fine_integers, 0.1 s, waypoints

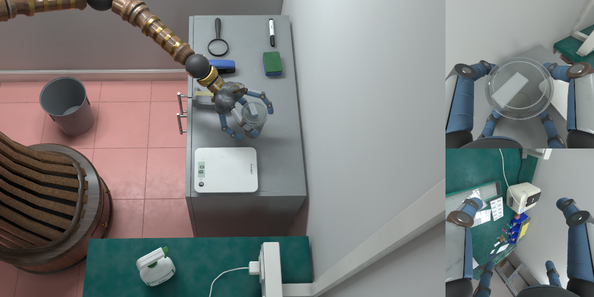R 661 -715 272, 70 -42 -57, 34 -51 79, 195, tips 0 -110 179, 109 0 179, 0 109 179, -109 0 179. L 971 77 75, 69 -46 -56, -7 -81 59, 127, tips 0 75 179, 70 0 178, 0 -71 179, -72 0 179. Camera 840 -670 1470, 1 42 -91, 100 -1 1
66058,-71501,27172,21117,8464,7136,19540,0,-10965,17890,10941,1,17898,4,10947,17895,-10940,2,17899,97116,7701,7520,23327,2279,9622,12667,0,7496,17881,7020,-17,17850,19,-7130,17881,-7161,-2,17874

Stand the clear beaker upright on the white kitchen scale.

66041,-71543,27182,21147,8529,7028,19540,0,-10955,17894,10935,1,17900,4,10935,17901,-10935,3,17900,97101,7616,7489,23303,2203,9612,11761,0,6996,17881,6520,-17,17850,19,-6631,17881,-6661,-2,17874
